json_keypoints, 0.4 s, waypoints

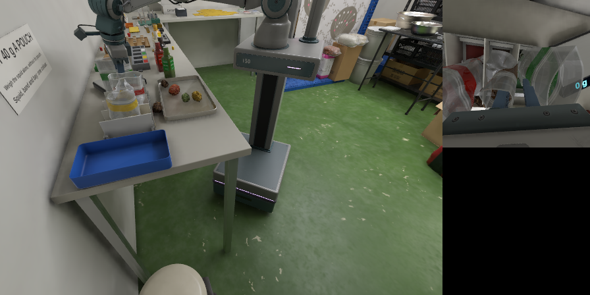R 517 -428 947, -3 -20 -98, -55 -82 19, 24. Base. Camera 1029 191 1236, -69 -30 -66, -40 92 0
{"arm": {"points": [521.3, -403.7, 1064.4, 529.3, -410.3, 942.8, 505.4, -446.0, 951.1]}, "base": [0.0, 0.0, 0.000]}

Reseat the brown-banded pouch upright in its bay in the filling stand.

{"arm": {"points": [525.2, -397.8, 1062.1, 531.6, -406.8, 941.2, 510.9, -437.6, 948.3]}, "base": [0.2, 0.0, 0.000]}
